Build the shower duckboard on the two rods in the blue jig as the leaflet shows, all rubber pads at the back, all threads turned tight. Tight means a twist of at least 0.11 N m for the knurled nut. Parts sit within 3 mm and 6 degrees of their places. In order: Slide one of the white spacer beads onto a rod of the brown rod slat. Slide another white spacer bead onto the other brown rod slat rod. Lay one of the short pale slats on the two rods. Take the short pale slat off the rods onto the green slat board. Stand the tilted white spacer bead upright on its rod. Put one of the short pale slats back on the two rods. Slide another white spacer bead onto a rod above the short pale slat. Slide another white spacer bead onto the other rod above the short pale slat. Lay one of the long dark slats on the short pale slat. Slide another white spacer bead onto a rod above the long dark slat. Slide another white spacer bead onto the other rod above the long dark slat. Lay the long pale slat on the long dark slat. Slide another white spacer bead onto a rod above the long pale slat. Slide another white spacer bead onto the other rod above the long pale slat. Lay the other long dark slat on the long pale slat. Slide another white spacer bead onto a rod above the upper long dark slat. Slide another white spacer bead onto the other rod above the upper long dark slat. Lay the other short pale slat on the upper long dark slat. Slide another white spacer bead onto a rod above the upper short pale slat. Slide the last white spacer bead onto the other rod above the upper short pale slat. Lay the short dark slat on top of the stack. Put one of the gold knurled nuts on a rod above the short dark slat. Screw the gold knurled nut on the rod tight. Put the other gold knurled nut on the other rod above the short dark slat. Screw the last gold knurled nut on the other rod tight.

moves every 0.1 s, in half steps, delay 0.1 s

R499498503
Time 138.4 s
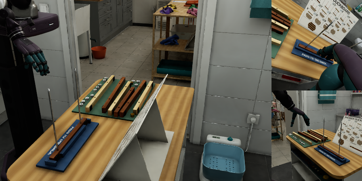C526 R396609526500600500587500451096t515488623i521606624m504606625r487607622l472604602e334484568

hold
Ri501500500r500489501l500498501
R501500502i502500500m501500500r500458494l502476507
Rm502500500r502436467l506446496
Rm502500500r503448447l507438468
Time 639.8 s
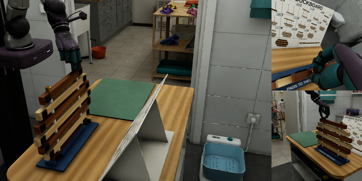C526 R442599504501600501541501409008t515534624i524558625m506557626r490543556l478542551e383498587

R501498504499586503500
R501498504499596503500
R501498504498604501500
R501498504498608501500
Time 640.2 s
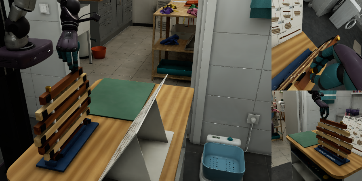C526 R442599504501600501485501401008t515534624i524559625m506557626r490543556l478542551e400506597

R501498504499604503500
R501498504499596503500
R501498502501582502500
R501498502500564500500
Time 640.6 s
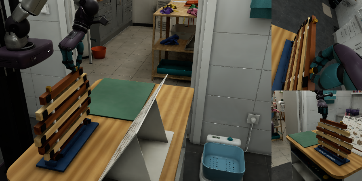C526 R442599504500600500431500428008t515534624i524559625m506557626r490543556l478542551e416517598

R501498502500544500500
R499498503
hold
R497498503502502499500
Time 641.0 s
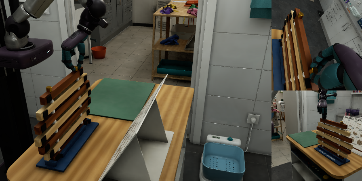C526 R442599504500600499418500443008t515535624i524559625m507557626r490543556l478542551e420521596

R499498503
hold
hold
hold
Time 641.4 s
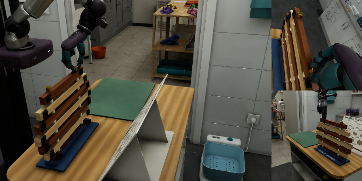C526 R442599504500600500418500443008t515535624i524559625m507557626r490543556l478542551e420522595

Rt502512496m499493497
Rt501505499i499497499m500497499
Rt500499500i500501500m500501500
Rt500497500i500503500m500503500
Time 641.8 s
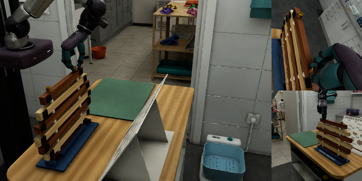C526 R442598504500600500418500443011t516534624i525561626m506558626r490543556l478542551e420522595

Rt500495500i500504500m500504500
Rt500491500i500508500m500511499r500498502l500499501
Rt500493500i499508499m500512499r500498506l501498505
Ri499505500m500508499r500500505l500498504
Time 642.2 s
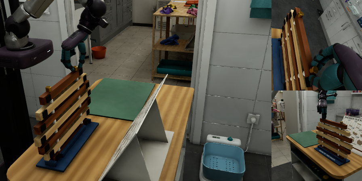C526 R443598505500600500418500443026t515526624i524568625m506568625r490541558l478541552e420521596

Ri499501500m500501500r500499504l501498506
R497490499500488500500i500499500r500500502
R497478499500472500500r500500502l501499504
R496476500500442500500i500499500m500499500r500500502
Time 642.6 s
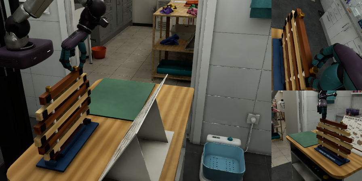C526 R443597504500600500422500437029t515525624i524569625m506569625r490541563l479539558e418520597

R494486500500412500500r500500502
R494494500500390500500r500500502
R496498501500380500500r500500502
R496500501500380500500
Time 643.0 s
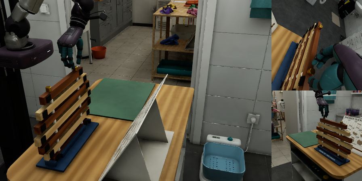C526 R442595504500600501473501404028t515525624i524568625m506568625r490541565l479539559e402507599

R496502501499386498500
R497500499499396498500
R497498499499412498500
R497496499499424498500
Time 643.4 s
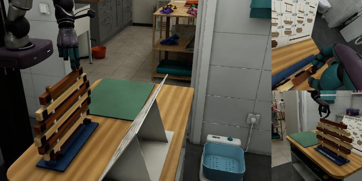C526 R442596504499600501538501408028t515525624i524568625m506568625r490541566l479539559e383498589

R497496499499432498500
R497496499499432498500
R497498499501432497500
R497498499501430497500
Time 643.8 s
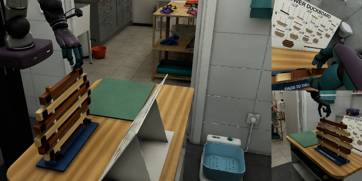C526 R442595504498600500573501432028t515525624i524568625m506568625r490541566l479539559e373497579

R497498499501426497500
R499496498501412497500
R499498498503398497500
R501496497503386497500
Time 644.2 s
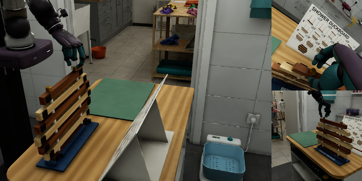C526 R442595504498600500599502487028t515525624i524568625m506568625r490541566l479539559e368499567

R499498498503380497500
R499498498503376497500
R497500499504382499500
R497506499502404499500
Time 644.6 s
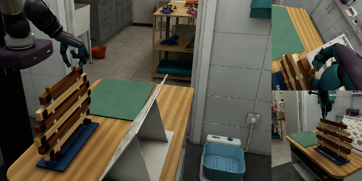C526 R442595503500600499586501551028t515525624i524568625m506568625r490541566l479539559e369508549

R498512501502434499500
R497516503502464499500
R498516505
R498510505
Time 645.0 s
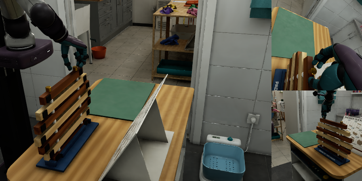C526 R442598503500600500566500575028t515525624i524568625m506568625r490541566l479539559e372514542

hold
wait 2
R498500501
Rt500504500i500495500m500495500
hold
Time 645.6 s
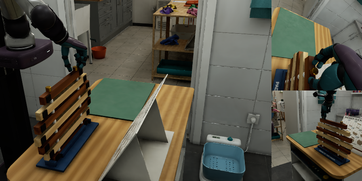C526 R442599503500600500566500575027t515526624i524568625m506568625r490541566l479539559e372515541

Ri500495500m500495500
Rt500503500i500495500m500495500
Rt499503500i500495500m500495500
Rt499503500i500495500m500495500
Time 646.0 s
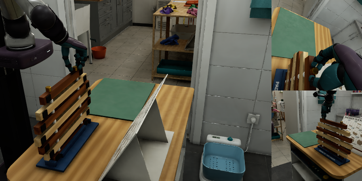C526 R442599503500600500566500575016t515530624i524561625m506561625r490541566l479539559e372515541

Rt500504500i500495500m500495500
Rt500504500i500499500m500500499
Rt500503499i499497499m500498499
Rt501511496i499494497m500494497r500500498l500501498
Rt502518494i498489496m499489496r500500497l501500497
Rt502521493i498488496m499489495l501500497
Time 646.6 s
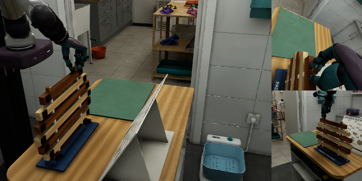C526 R442599503500600500567500575010t515533624i524558625m506558625r490541564l479539558e372515541

Rt502521493r500500497l501500497
R499498503i497488495m500490495r500500497
Rl500500498
Rt502520492r500500497l500500498
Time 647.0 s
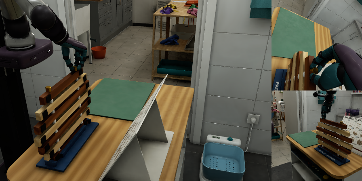C526 R442599503500600500567500575008t515534624i524557625m506557625r490540561l479539555e372515541

hold
Ri498488496r500501497l500501498
hold
R499498503500502500500
